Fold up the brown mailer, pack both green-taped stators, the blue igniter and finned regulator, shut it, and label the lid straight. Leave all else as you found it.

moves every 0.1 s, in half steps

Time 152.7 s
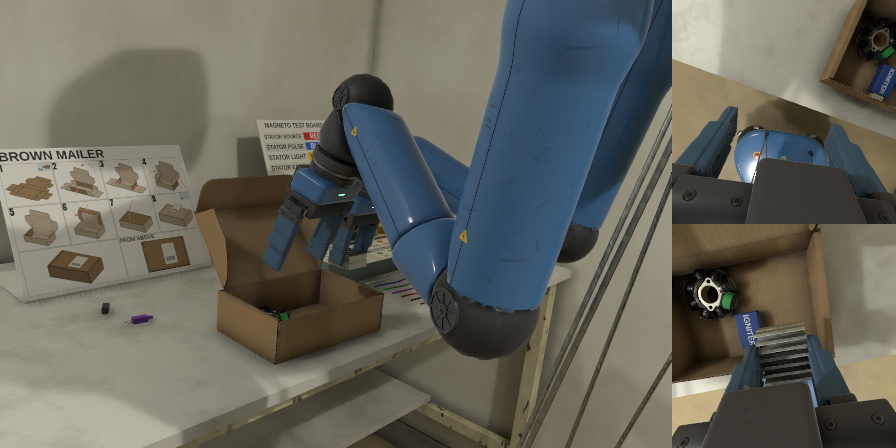C514 R513584523483597518571500570046e589551474 L492566458469594515555505584090e540551387

hold
hold
hold
R500548502
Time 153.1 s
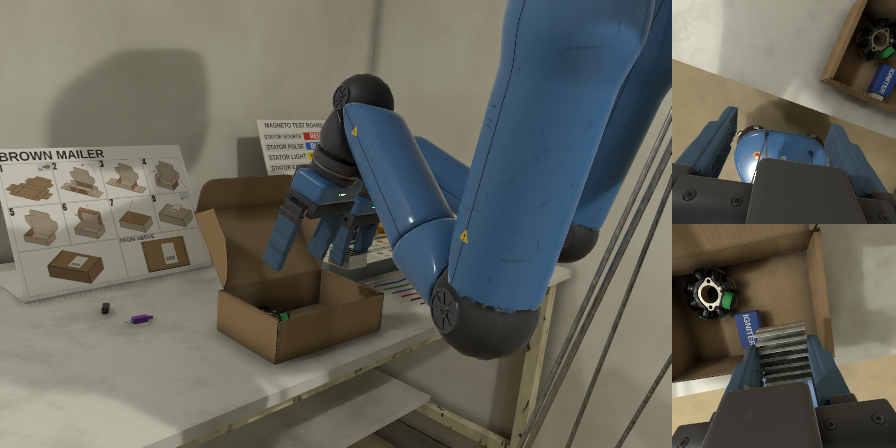C514 R512585523483597518571500570046e589551474 L492566458469594515555505584090e540551387

R501596504500502500500
R502608504
R502598502
R502582500
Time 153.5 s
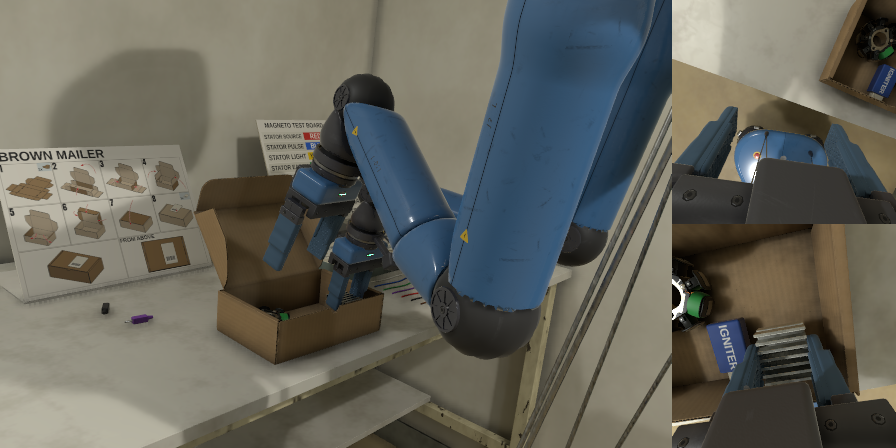C514 R513608524483597518572500570046e591551473 L492566458469594515555505584090e540551387

R500564498
R500540498
R500522500
R502508500
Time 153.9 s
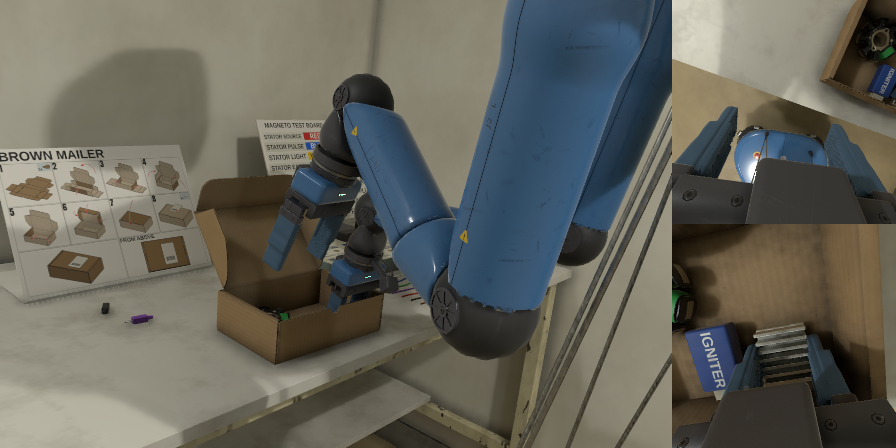C514 R513616524483597518572500570046e591551473 L492566458469594515555505584090e540551387

hold
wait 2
R500504500500500500513
hold
hold
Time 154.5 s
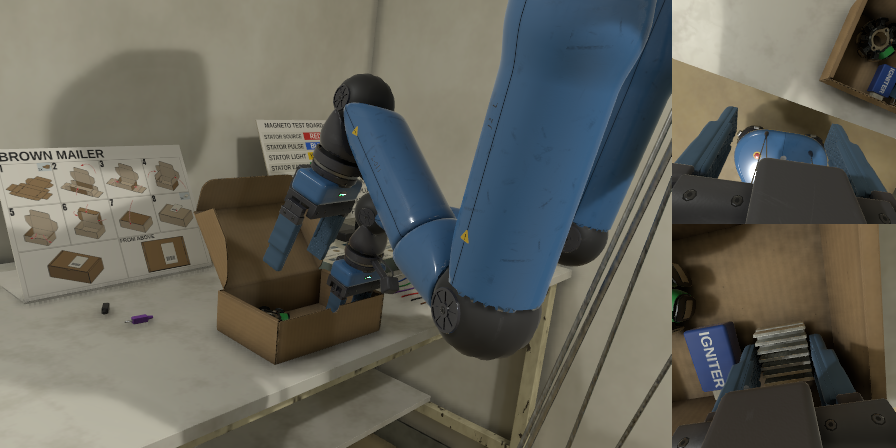C514 R513616524483597518572500570058e591551473 L492566458469594515555505584090e540551387

R500502500
hold
hold
R500482500
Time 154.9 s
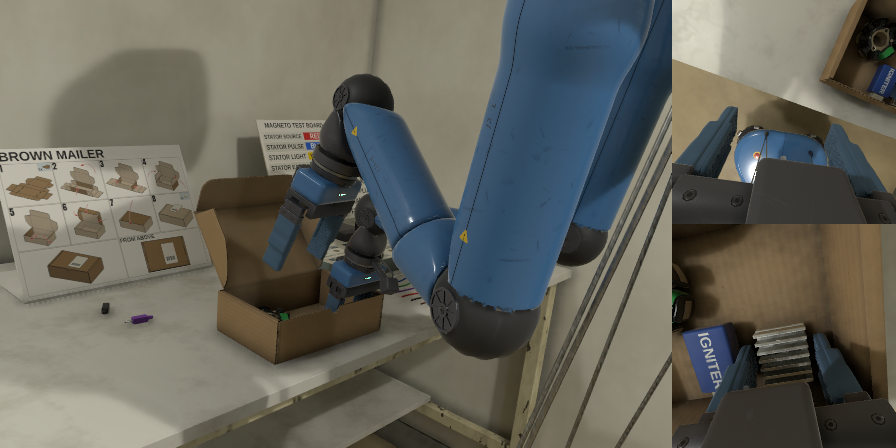C514 R513616524483597518572500570059e591551473 L492566458469594515555505584090e540551387

R500452500
R500418500
R502394502
R519408522
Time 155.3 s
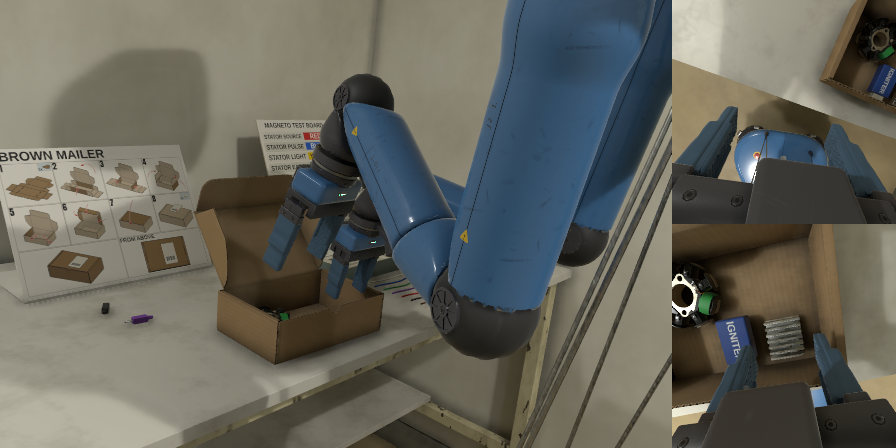C514 R513597525482597518572500570059e592551473 L492566458469594515555505584090e540551387

R550450556502500502500
R575488579
R584506588502502502500
R584514592
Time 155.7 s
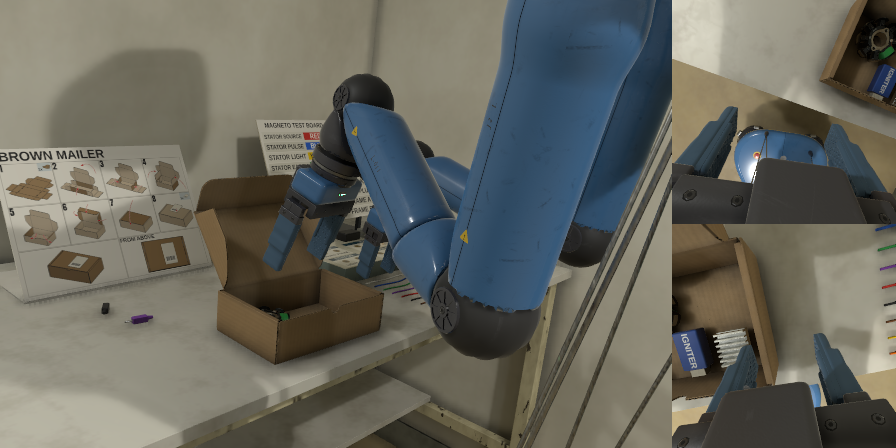C514 R529594542481596519572500569059e595551474 L492566458469594515555505584090e540551387

R584518592502500502500
R584516590504500501500
R584514590504500501500
R584514590
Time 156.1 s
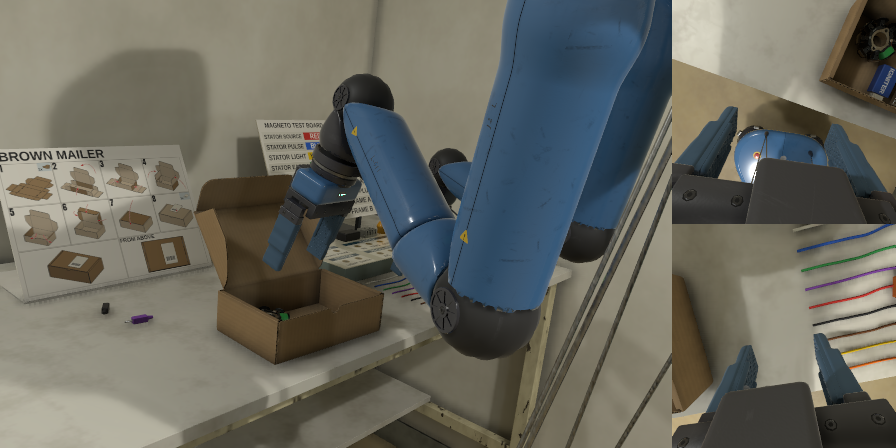C514 R548598562479596521572501569059e596551478 L492566458469594515555505584090e540551387

R584516592504502501500
R584516592
R584516590502500502500
R584514592504500501500
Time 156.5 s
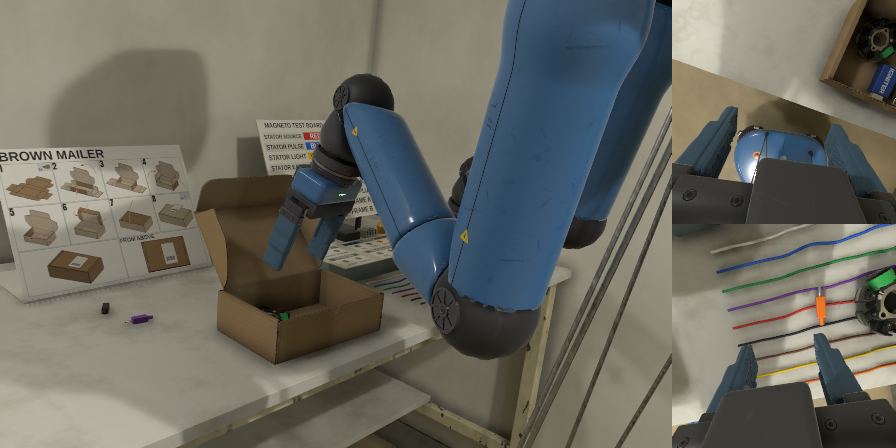C514 R566602582477595522572501569059e597549489 L492566458469594515555505584090e540551387

R584514592
R584514590502500500500
R584514590504500501500
R565510570
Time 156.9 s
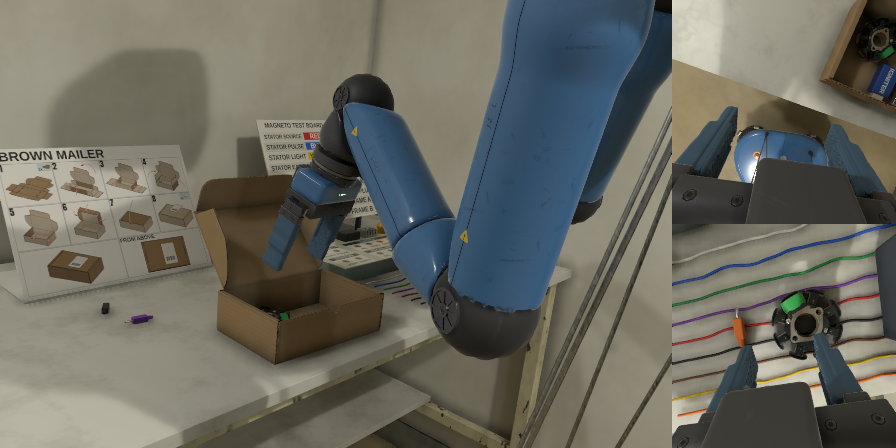C514 R584605602476594525572500569059e601543506 L492566458469594515555505584090e540551387

R530504532
hold
hold
hold
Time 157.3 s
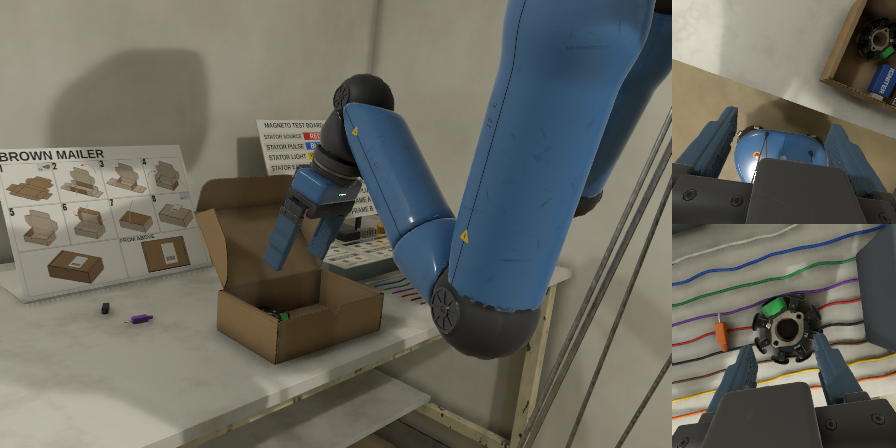C514 R586605604477594525572500569059e602541510 L492566458469594515555505584090e540551387

hold
R500500500500500500535
hold
R500500500
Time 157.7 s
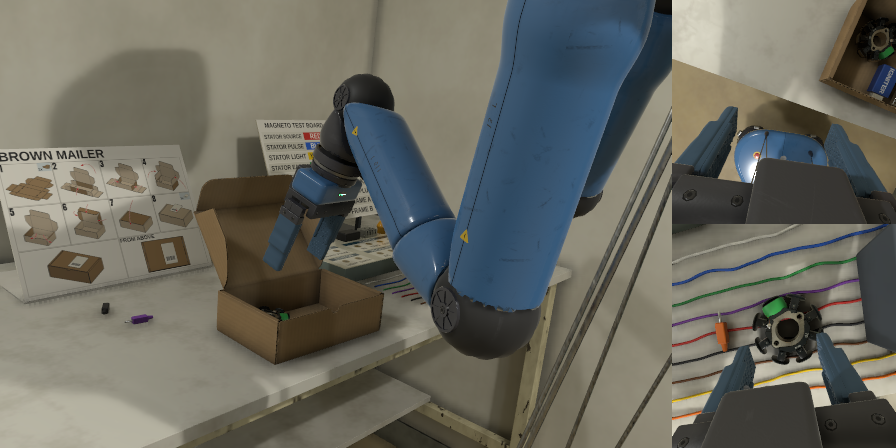C514 R586605604477594525572500569071e602541510 L492566458469594515555505584090e540551387

hold
hold
hold
R500502502
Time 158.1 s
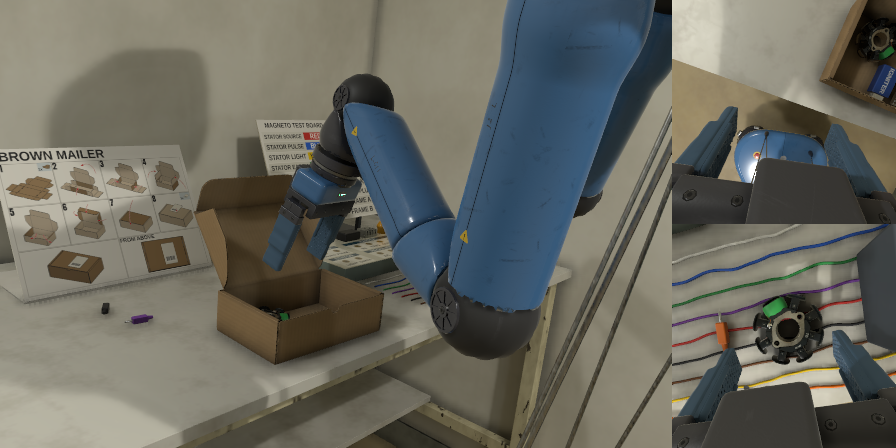C514 R586605604477594525572500569094e602541510 L492566458469594515555505584090e540551387

R495518509
R490532515
R490536515
R491532511
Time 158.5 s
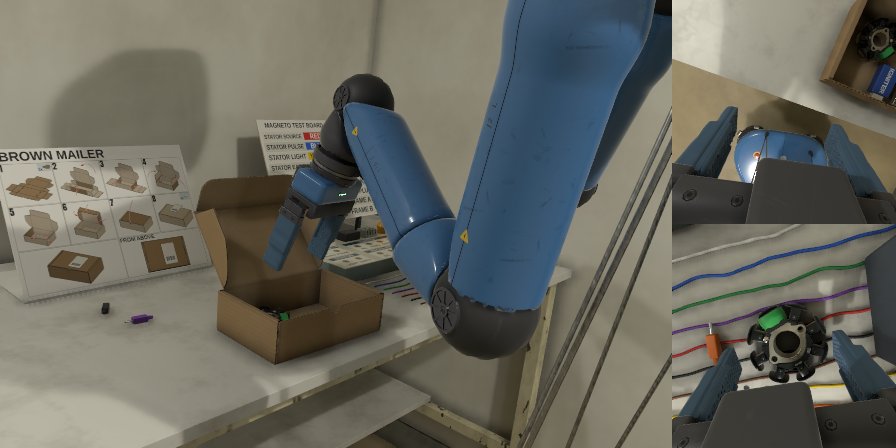C514 R584612607477594525572500569094e601538514 L492566458469594515555505584090e540551387

R493526509
R495522505
R498512502
hold
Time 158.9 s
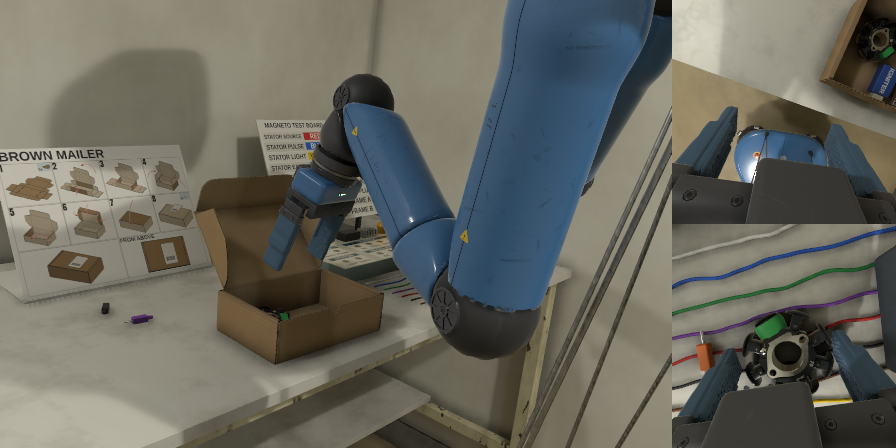C514 R583616608477594525572500569094e601536517 L492566458469594515555505584090e540551387

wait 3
R500500498
hold
R500498498
hold
hold
R500500500500500500460
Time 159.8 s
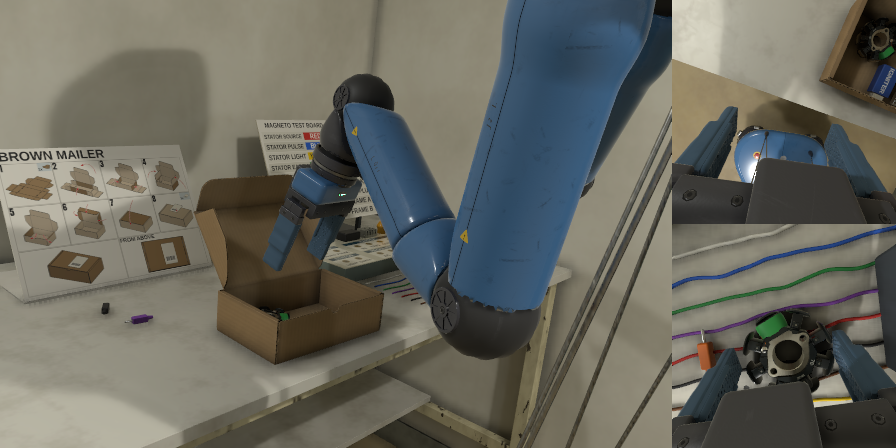C514 R583616607477594525572500569094e601536517 L492566458469594515555505584090e540551387

R500500500500500500460
R500500500500500500460
R500500498500500500460
R500500498500500500490
R500500500500500500490
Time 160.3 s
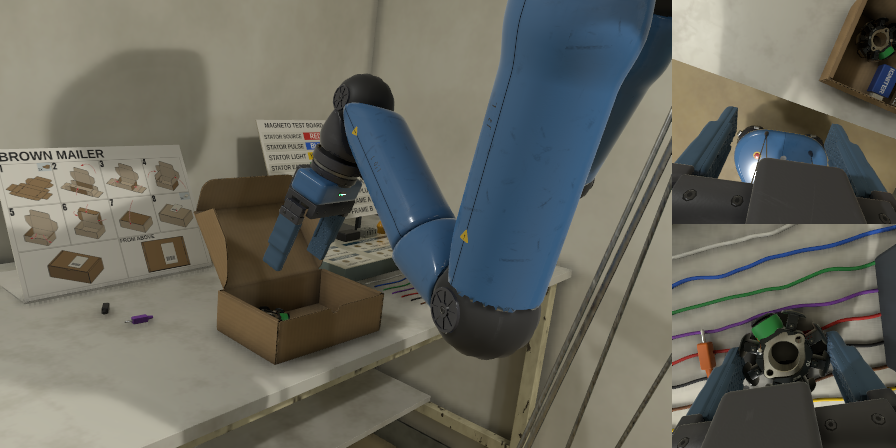C514 R583616607477594525572499569083e601536517 L492566458469594515555505584090e540551387

R500496500500500500490
R500478500
R498454498
R491434491
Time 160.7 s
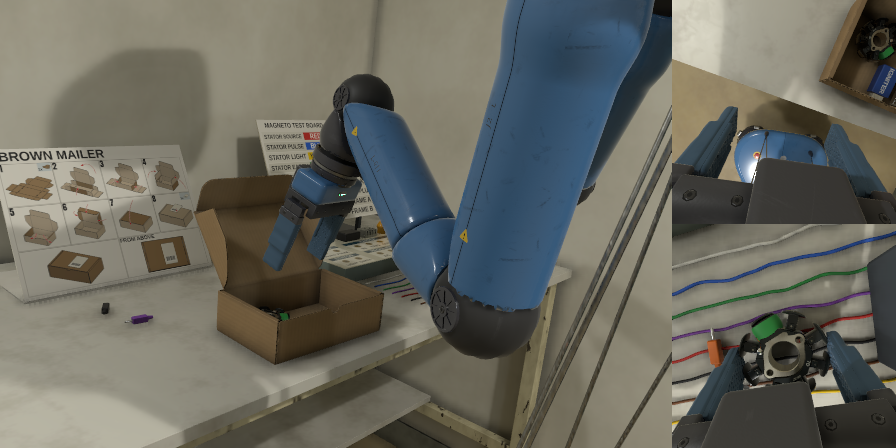C514 R583610607477594525572500569083e601538515 L492566458469594515555505584090e540551387

R479426475
R453442450
R432464426
R423476417502500500500
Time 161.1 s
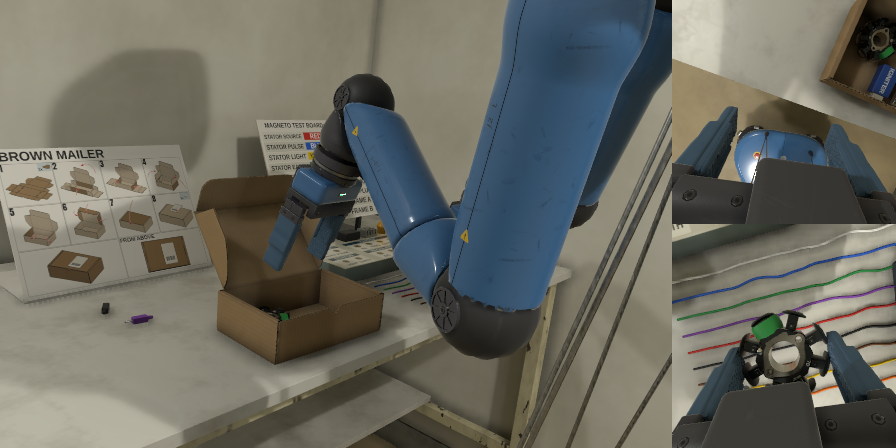C514 R572599595477594526572499569083e598544503 L492566458469594515555505584090e540551387

R421478417
R421480415500500500500
R423480415
R423478417500500500500
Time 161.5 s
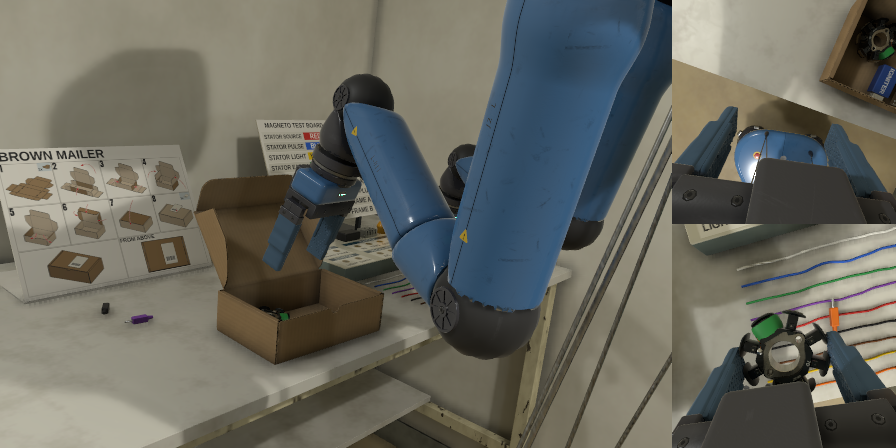C514 R555595576478594526573498569083e596549488 L492566458469594515555505584090e540551387

R421478417502498500500
R421478415
R423478415500500500500
R423478417500500500500
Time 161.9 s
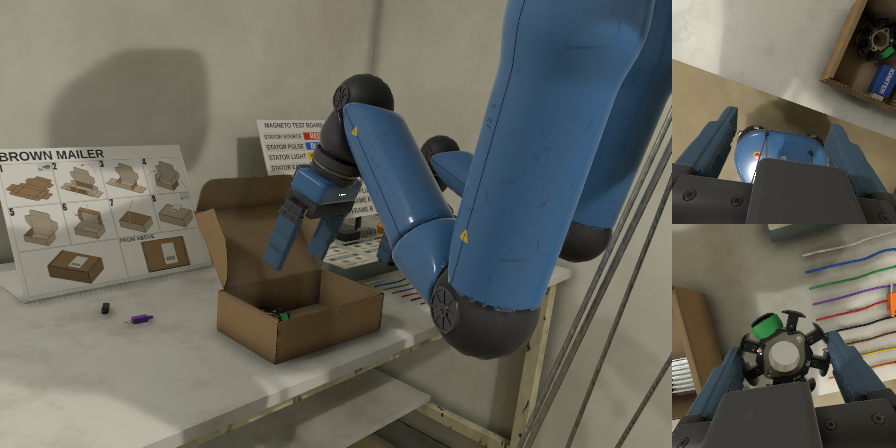C514 R537590557479594527572496569083e595551478 L492566458469594515555505584090e540551387

R421478415
R421480417500500500500
R418482424
R407492437502498500500
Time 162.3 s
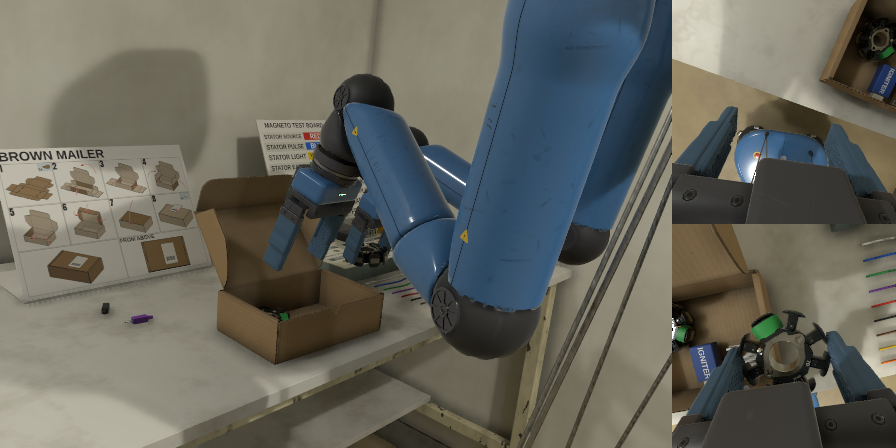C514 R520586540479594528572496569083e593551475 L492566458469594515555505584090e540551387

R397504453
R390516472
R396522487500500500500
R437514496
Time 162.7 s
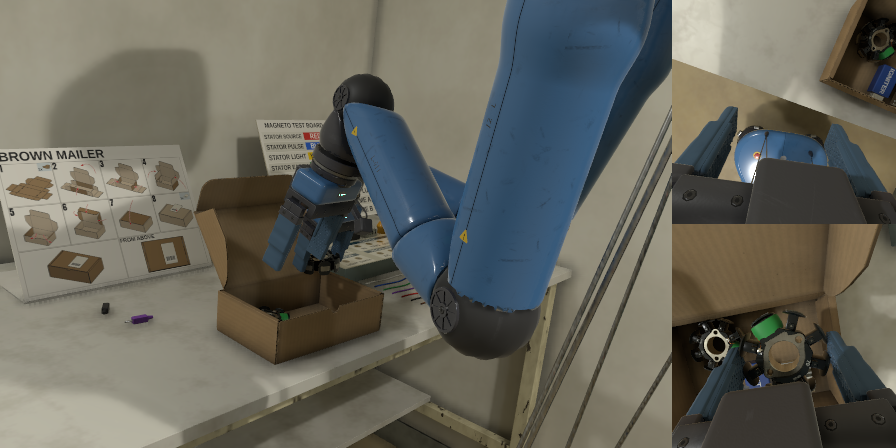C514 R497590534480594528572494569083e580548479 L491566458469594515555505584090e540551387

R480502501
hold
hold
hold
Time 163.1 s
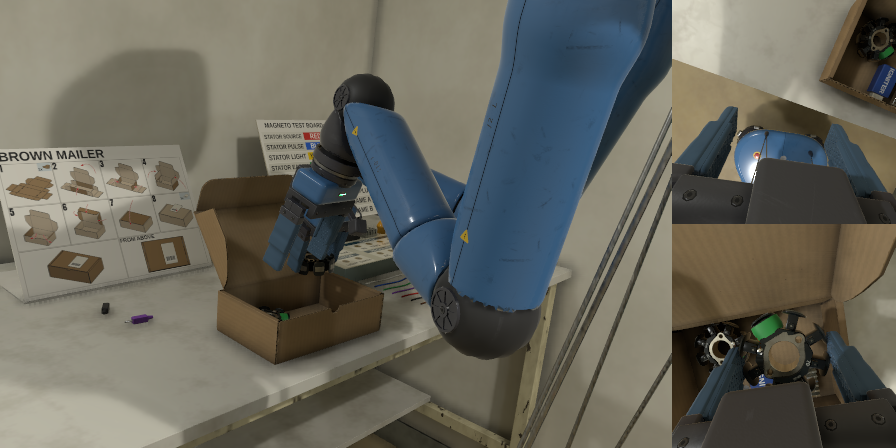C514 R497591534480594528572495569083e578547480 L492566458469594515555505584090e540551387

hold
R498498500
R498498500
hold
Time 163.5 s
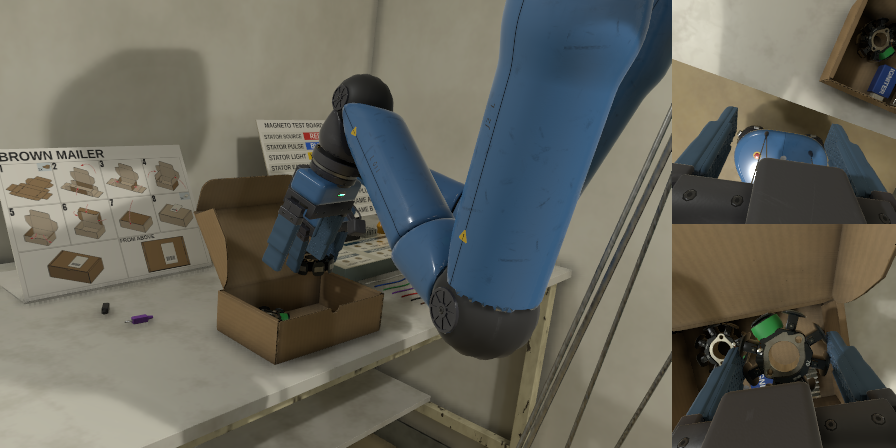C514 R496591534480594528572495569083e578547480 L491566458469594515555505584090e540551387

hold
R500536500
R498574500500498500500
R500588500
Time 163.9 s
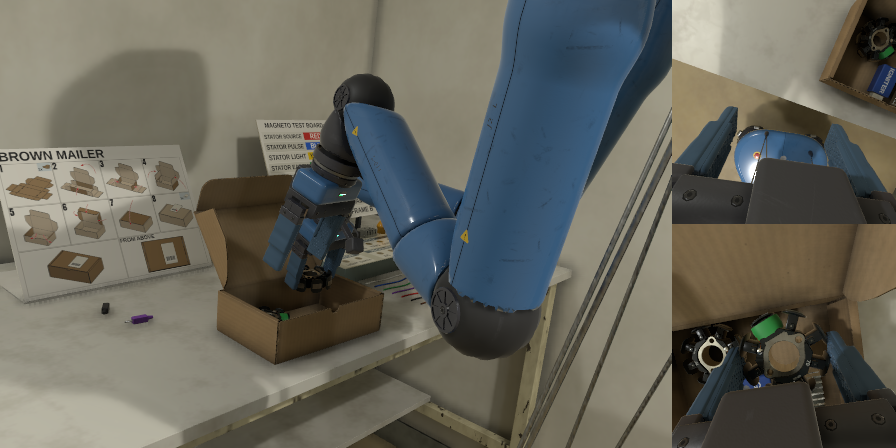C514 R496599535480594528572495569083e578547480 L492566458469594515555505584090e540551387

R500580500
R502560498
R502540498
R502522498
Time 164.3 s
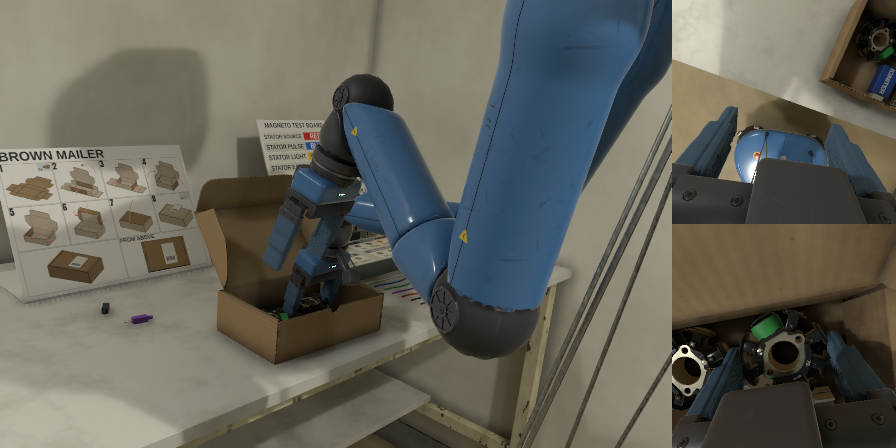C514 R496614535480594528572495570083e577547480 L492566458469594515555505584090e540551387

R502512498
hold
R500500500
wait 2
R500502500500500500510 L500500500500500500504
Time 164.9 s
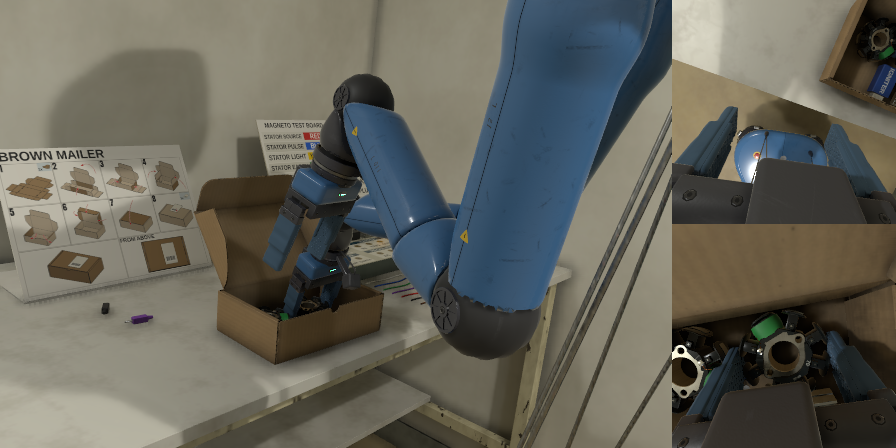C514 R496615534479594528571495570083e577547480 L492566458469594515555505584090e540551387

R500502500500500500507
hold
R500500500502500498500
R500484500 L493506511500514500500
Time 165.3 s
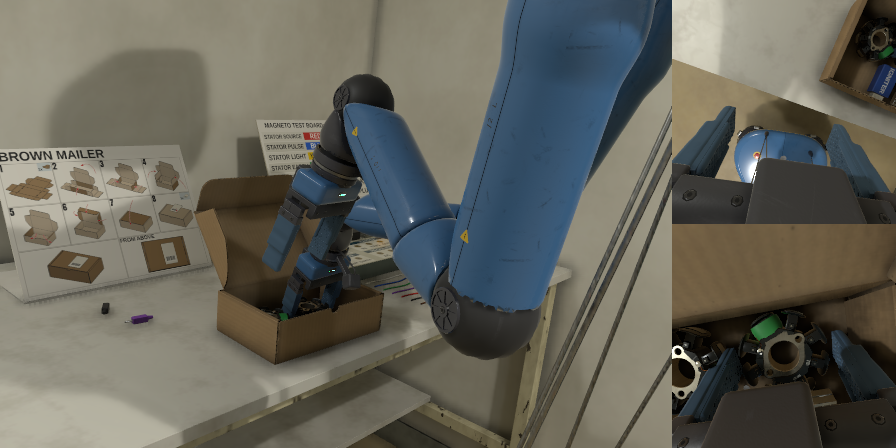C514 R496615534480594528571495570090e577547480 L492566458469594515556505583094e540551387

R500456500 L483516528500538498500
R500426500 L477524541500552498500
R500400500 L474526546502556498500
R494388501502494498500 L474526546502558498500
